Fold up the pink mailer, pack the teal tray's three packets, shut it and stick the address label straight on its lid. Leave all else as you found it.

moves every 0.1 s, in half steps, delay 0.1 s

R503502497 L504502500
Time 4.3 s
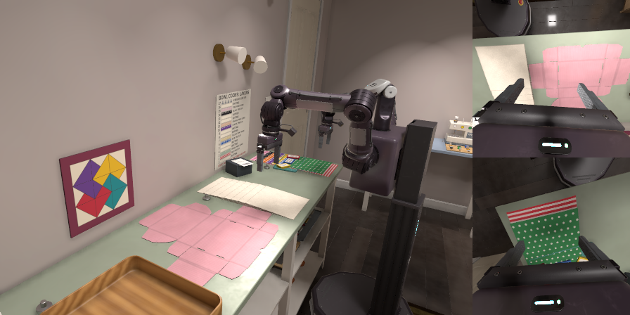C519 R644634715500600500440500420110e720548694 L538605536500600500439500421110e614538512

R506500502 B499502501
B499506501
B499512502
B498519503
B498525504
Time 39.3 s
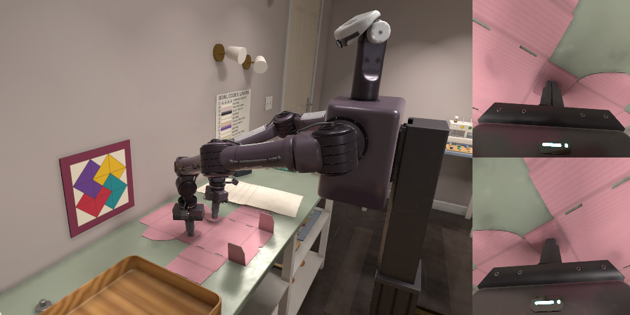C519 R486670547494599490558495419000e562565553 L465669512506599510400505508000e499567443

R535496450495488496500 L566496498
R533472460494490498500 L558474492501514494500
R537452475496490498500 L546454481
R546444489 L536444468500512496500
R553444503498488495500 L526442455497510497500
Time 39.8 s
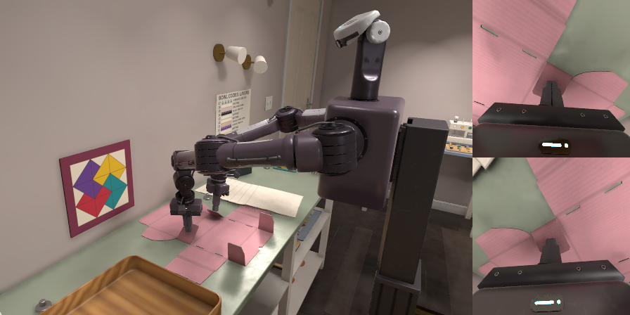C519 R486662550493599490557496418000e565561558 L463663510506599511400505509000e496563438

R557448518503490493500 L517448442492512499500
R568462504502486490540 L537460455493514501540
R578478466496480489540e497488497 L580476487498518499540
R586492442491474492540e499494502 L610492508503522497540
R588498438490474493540 L617498516505522498540
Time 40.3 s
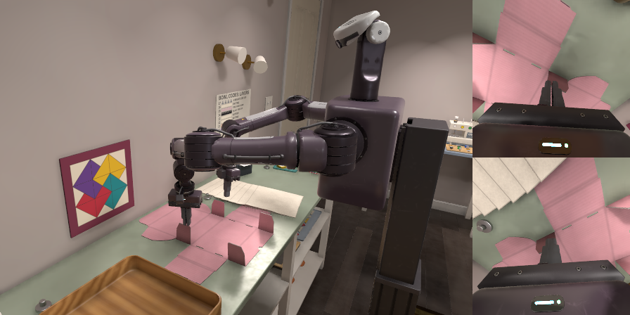C519 R500648557498600491563495422000e575551569 L466649499503600509401502514010e492555424

R590502434490474493540 L621502518505522498540
R587504435489476491540 L617504516505520498540
R584504443489478491540 L607502516507518499540
R581502448491478492540 L605502515507518499540
R583500449490478493536 L607502514506518501535
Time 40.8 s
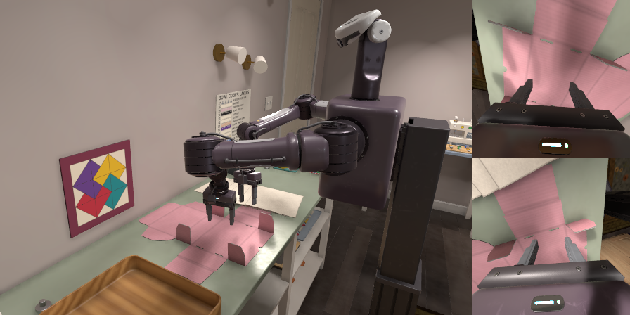C519 R523648541507598482578483440061e585551576 L497649504507599514406502533082e492557421

R583500449490478493500e496504500 L609502515506518501500
R565502461493484495500 L609502515505518498500
R530500480497492497500 L605500515505518498500
L578502510504514500500
L540502502
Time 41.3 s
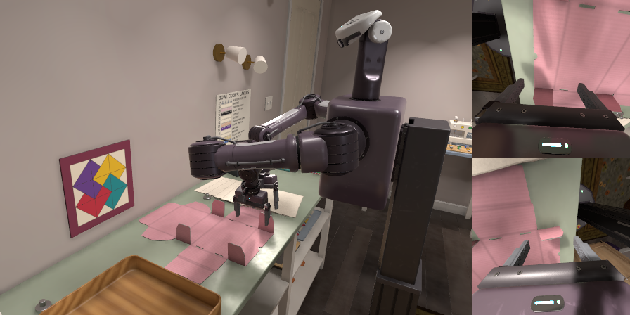C519 R537648532514597478585477453089e591551579 L526649509510598518413499549109e493561428

L514502497
hold
L502500496
hold
hold
R508524492 L501538498e506514511
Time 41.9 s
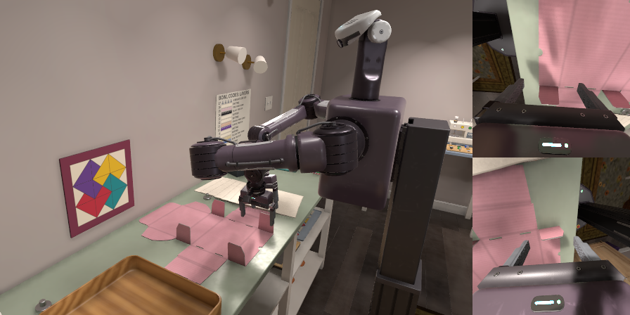C519 R537648532514596478585477453089e591551579 L528649509510598519413499550109e494562430

R509546489 L498576499498502499500e511532516
R509554489501502498500 L496590498e514542517
R507552488 L496584498499500497500e516542518
R508552486 L499570497496500494500
R508548486 L502552496494500489500
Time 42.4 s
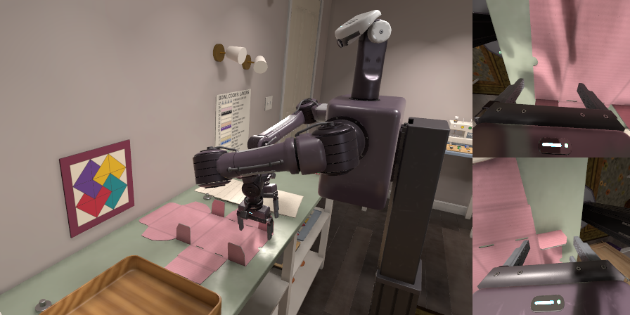C519 R538658530515596477584476452089e589556578 L527666510511598517414501551109e496570432

R501530498 L504528495
R491512507499500497500 L508524492
R484500511493500486500
R487496510488500477500
R489492506487500475500
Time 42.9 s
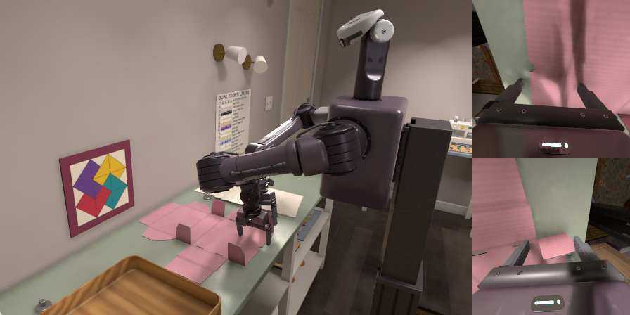C519 R537665529519595475583471452090e584560575 L527671510513598517414502550109e497573432

R488490508488502477500
R485486509492502488500e437494455
R481484514498500499500 L508522492
R475478517508500512500
R472476519514500523500
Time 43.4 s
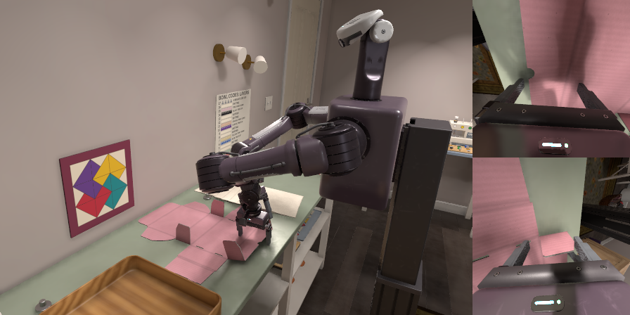C519 R533661531533588467577454456090e575559569 L527671510512598518413502550109e497573432

R469474521518500530500
R465476524521502533500
R464482523520502535500
R461486524519500532500
R461494524517500527500
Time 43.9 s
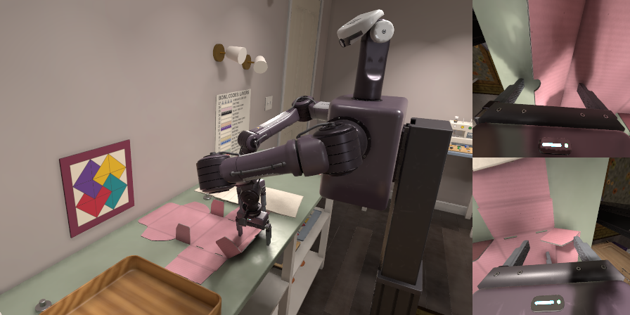C519 R524654536509598481585483451090e583552575 L527671510512598518413502550109e497573432

R461502524513500521500
R466514522508500512500 L506518492494502493500
R472522520 L505510493495502496500
R486520511 L502492494498500499500
L496474498499500502500
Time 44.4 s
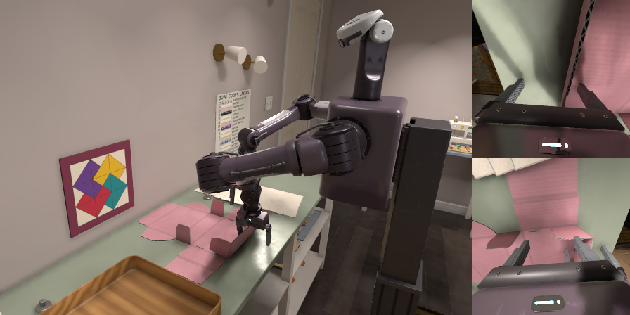C519 R514654542495599489587499450089e583552575 L527671510512598518414501550109e497573432

L474470515
L450482530
L433496539e511486546
L431504538
L455514524
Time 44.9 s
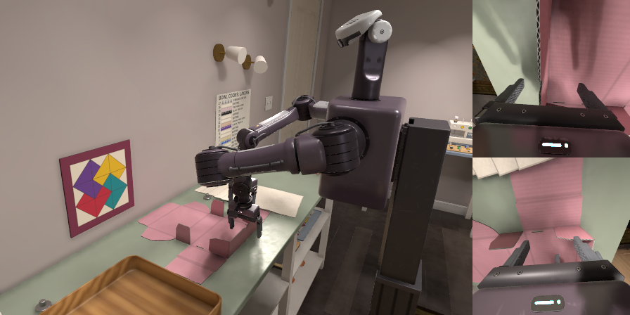C519 R513654543495599489587499450089e583552575 L516666516511598518414501550109e497568435

R508508497 L484524506
R509498495 L499532497496500494500
R506486496501500503500e473496486 L502534494494500489500
R484474511505500509500 L504522495495500491500
R459472528509500515500 L506524492
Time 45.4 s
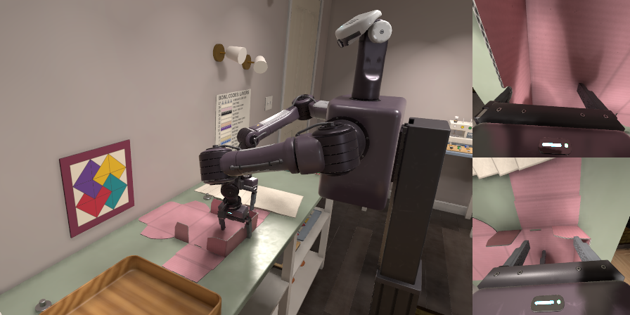C519 R513653543494599489587500450089e583550575 L509670520514598516414504550109e499570439

R444490539510500517500
R439510541512500518500
R439518541512500518500
R445516537511500516500
R466510522507500509500
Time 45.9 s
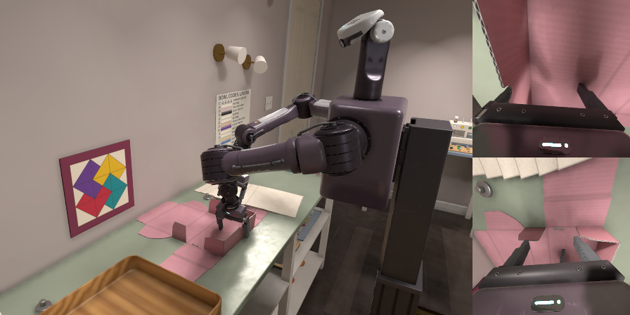C519 R500650552479598498585517451089e582550574 L507671521513598517413503549109e499570439

R491504507
R500504500
hold
R503504499500500500500
R503502499
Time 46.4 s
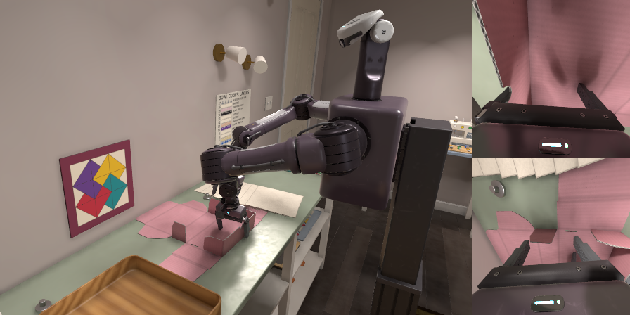C519 R494651556473596502584524452089e580551573 L506671521512598517413502549109e499570439

R500506500
R488528503500502500500
R473552508e444536454
R467562510500502500500
R473560508501502498500
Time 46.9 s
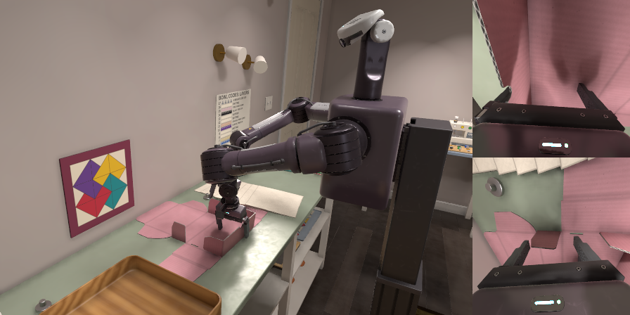C519 R489658557473596502584525451089e577554571 L506671521512598518413502548109e499570439

R491538500
R512512492501502503500
R518500493506502511500
R518498493513500521500
R519498491516498524500
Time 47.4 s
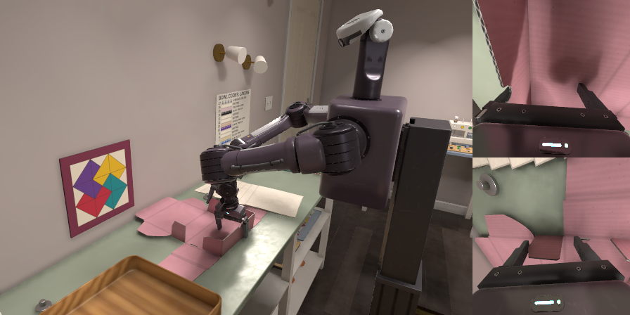C519 R488664557469595504582529450090e576558569 L506671521512598518412502548109e499570439

R521496487514500519500
R524492484509500510500
R525488483502498501500
R530484482492498488500
R536482478485500474500
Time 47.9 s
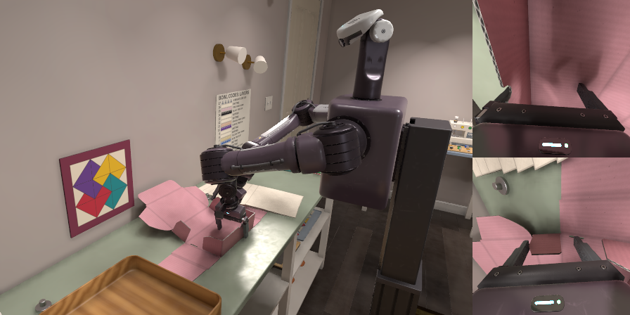C519 R492660555455588513576545454090e583557575 L506671521512598518412502548109e499570439

R541482476481500468500e460490476
R543484475480498465500e457490475
R544486473480498465500e455494472
R547490472480500465500
R549498473483500469500
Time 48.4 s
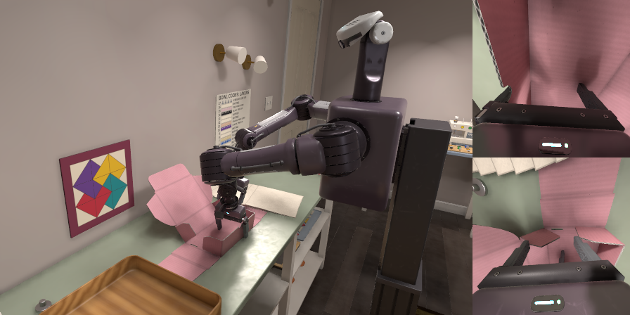C519 R501653549480598497585516449090e581551574 L506671521512598518412502548109e498570439

R549510473487500475500
R546520474
R540528478497500492484
R529532489
R516532498
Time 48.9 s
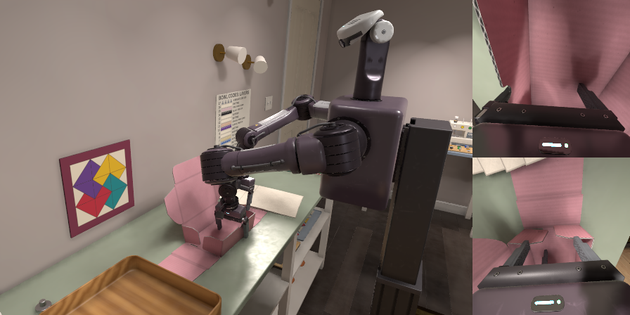C519 R510653543491599490586503448089e582551574 L506671521512598518412502548110e499570439

R512532498
hold
hold
R510524502
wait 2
L532476488
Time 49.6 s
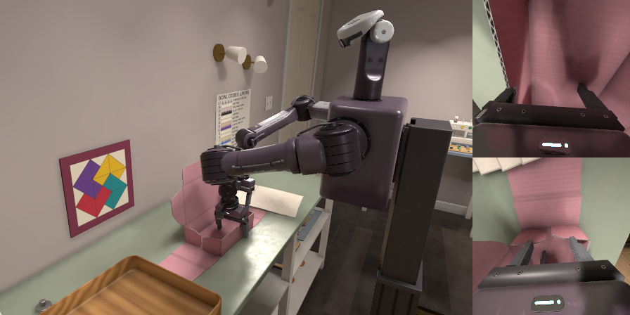C519 R510654543492599489586501449073e581552574 L506671521512598518412502548110e499570439

L532430488
L507398494
L497400488497498497460e491448505
L475426463494482499460
L452458435491466500460
